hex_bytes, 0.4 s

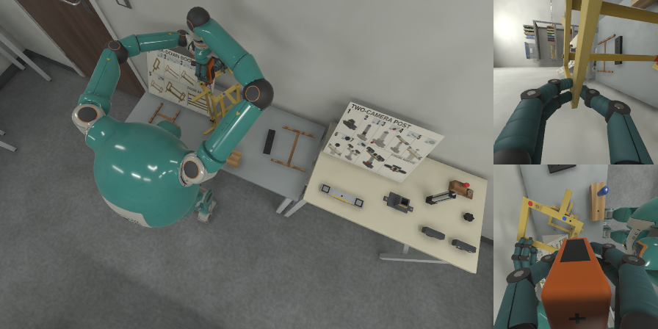R -146 803 666, -1 100 -2, -42 -2 -91, 35, tips 0 -26 144, 12 26 146, -12 27 146. L -106 952 815, 80 25 -54, -21 97 14, 4, tips 0 10 145, 12 -11 146, -12 -11 146. Base. Camera 1295, 1 94 33, 100 -1 0

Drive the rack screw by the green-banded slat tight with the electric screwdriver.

7E17F870A7FD7FF80FD6E800800800800800800800800800800800800800800800FFF800800800800800800800800800800800800
